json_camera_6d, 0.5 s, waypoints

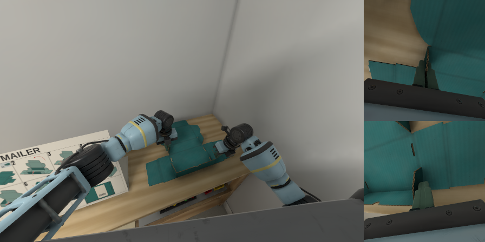R 183 186 644, -30 65 70, 90 -6 44, 0. L -81 154 690, 2 78 63, 94 -22 25, 2. Base. Head -6 43. Camera 617, 0 -73 -68
{"right": {"position": [0.183, 0.186, 0.644], "rotation": [-0.328, -0.754, 0.570, 0.897, -0.059, 0.437], "gripper": 0.000}, "left": {"position": [-0.081, 0.154, 0.690], "rotation": [-0.336, -0.587, 0.737, 0.942, -0.223, 0.252], "gripper": 0.002}, "base": [0.000, 0.000, 0.000], "head": [-0.109, 0.751]}

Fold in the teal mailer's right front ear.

{"right": {"position": [0.146, 0.201, 0.629], "rotation": [-0.325, -0.751, 0.575, 0.897, -0.053, 0.439], "gripper": 0.000}, "left": {"position": [-0.080, 0.156, 0.691], "rotation": [-0.331, -0.589, 0.737, 0.943, -0.220, 0.248], "gripper": 0.000}, "base": [0.000, 0.000, 0.000], "head": [-0.109, 0.751]}
